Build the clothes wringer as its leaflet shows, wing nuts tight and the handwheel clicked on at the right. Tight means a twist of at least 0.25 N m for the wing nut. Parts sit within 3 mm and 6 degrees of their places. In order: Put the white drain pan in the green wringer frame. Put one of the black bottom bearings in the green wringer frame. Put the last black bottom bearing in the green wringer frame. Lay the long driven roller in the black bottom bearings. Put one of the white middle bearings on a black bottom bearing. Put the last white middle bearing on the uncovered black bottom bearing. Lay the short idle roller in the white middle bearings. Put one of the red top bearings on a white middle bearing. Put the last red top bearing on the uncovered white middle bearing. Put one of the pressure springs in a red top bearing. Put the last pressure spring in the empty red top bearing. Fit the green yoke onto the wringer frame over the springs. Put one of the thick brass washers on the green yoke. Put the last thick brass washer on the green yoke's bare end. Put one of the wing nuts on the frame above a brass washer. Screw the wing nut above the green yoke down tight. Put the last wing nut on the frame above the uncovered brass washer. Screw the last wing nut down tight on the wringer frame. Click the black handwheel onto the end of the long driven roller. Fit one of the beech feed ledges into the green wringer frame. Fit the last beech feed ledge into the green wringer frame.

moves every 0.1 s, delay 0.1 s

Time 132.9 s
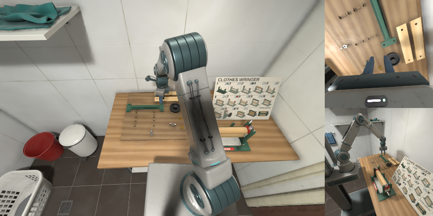C552 R498660395500600499525500597028e513545328

R448508519501485501500
R454509518501486501500
R461508515501489501500
R470509512500491500500
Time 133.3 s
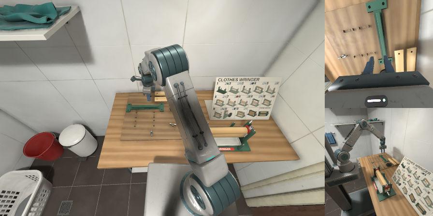C552 R477664402500600500504500600028e504555334

R482509507
R493510503500498500500
R499506501
R501503500
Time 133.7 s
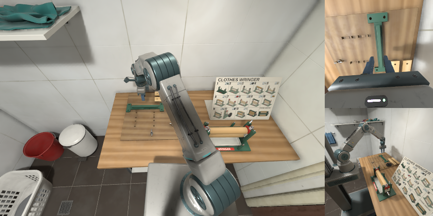C552 R469667406500600499496501600028e501562338

hold
hold
hold
R500509501e495505501
R500519501
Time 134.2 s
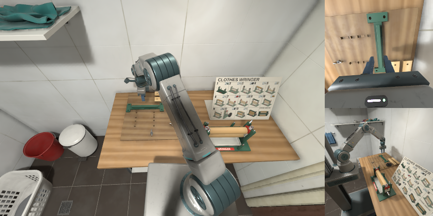C552 R469668406500600500496500600028e500563338

R500529502
R500533503
R501532503
R500529502
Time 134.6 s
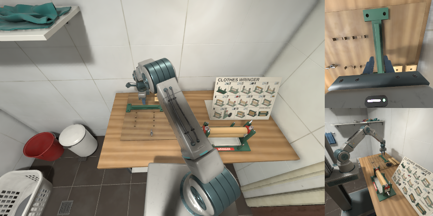C552 R469680406500600499496501600028e498569341

R500525500
R500523500
R500518500
R500512500
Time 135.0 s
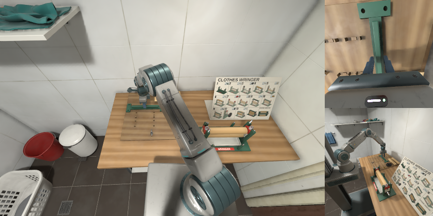C552 R469690407500600499496501600028e497575344

R500505500
R500502500
hold
R500500499500500500472
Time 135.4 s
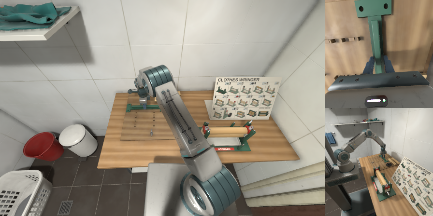C552 R469692407500600500496500600028e497577345

hold
hold
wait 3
R500488500
R504477499
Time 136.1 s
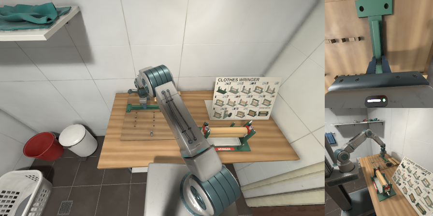C552 R469692407500600499496501600016e497577345

R519469492
R536469482
R547470477
R550471476
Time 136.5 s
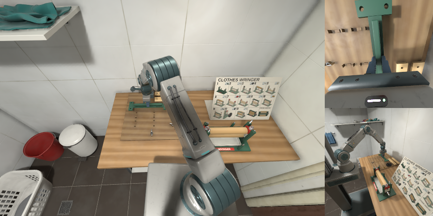C552 R478681402500600500496500600016e502567341

R550473476e526462481
R550472475
R550472475500501500500
R550472475
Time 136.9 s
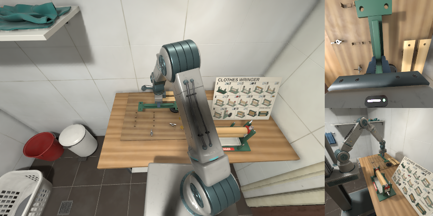C552 R498671392500600500496500600016e513551334

R550472476
R550472476
R550472476
R550473476
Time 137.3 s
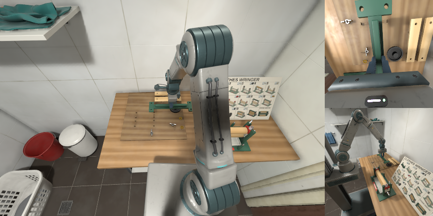C552 R517660383499600500497500600016e525538324

R550472476
R550473475499501499500
R550473475
R550475476
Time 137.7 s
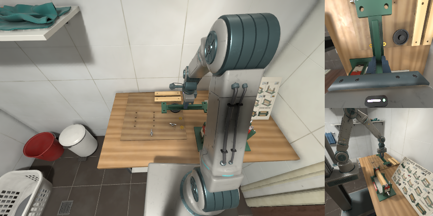C552 R537650373500600500497500600016e535530312

R552478475
R553482474
R554488473
R554492474
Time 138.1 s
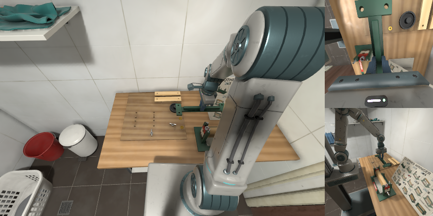C552 R558642363500600499498501600016e542524300

R555498473
R554502474
R552505474
R548505476e512502503
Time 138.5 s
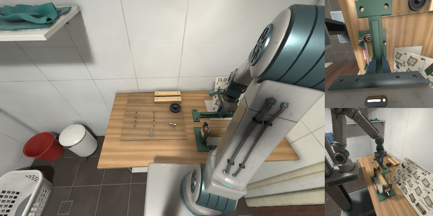C552 R579642352500600499497501600016e548523296

R540506480e511503505
R531508486
R517510492
R507510497
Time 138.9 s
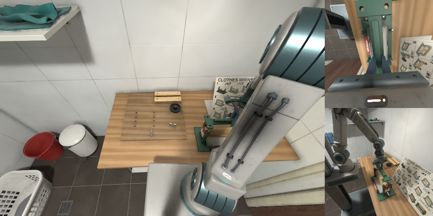C552 R594645345500600499498501600016e553524297

R500506499
hold
hold
hold
